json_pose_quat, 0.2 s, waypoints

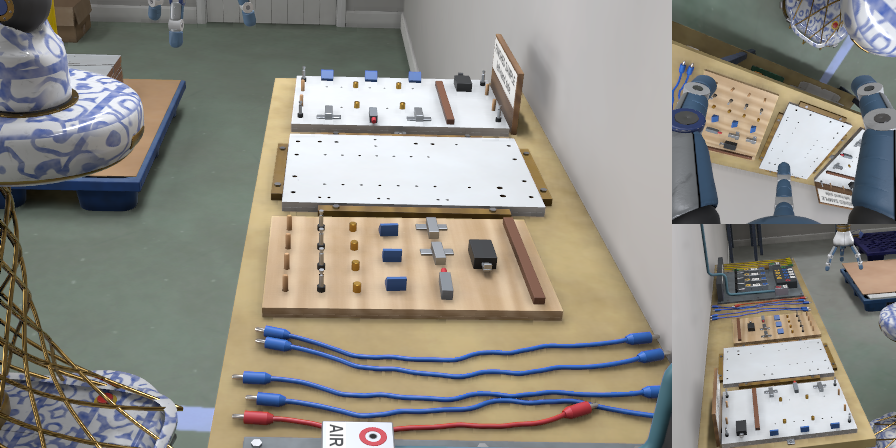R 376 -94 334, 0 0 -100, 0 100 0, 142, tips 0 -82 147, 71 41 147, -71 41 147. Base. Camera 755 -1315 681, -12 88 -47, 99 15 2
{"arm": {"position": [0.376, -0.094, 0.334], "rotation": [0.000, 0.000, 1.000, 0.000], "gripper": 0.142, "thumb": [0.000, -0.082, 0.147], "index": [0.071, 0.041, 0.147], "middle": [-0.071, 0.041, 0.147]}, "base": [0.000, 0.000, 0.000]}

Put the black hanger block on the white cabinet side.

{"base": [0.043, 0.008, 0.027]}
